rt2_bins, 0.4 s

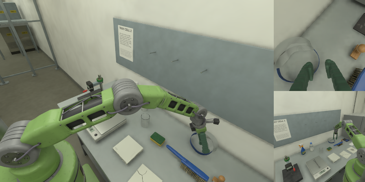R 820 -437 120, 28 -29 -92, -70 -71 1, 34. Camera 168 -497 883, 56 59 -58, 73 -68 2

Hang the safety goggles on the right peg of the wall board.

0 130 126 121 127 127 128 193
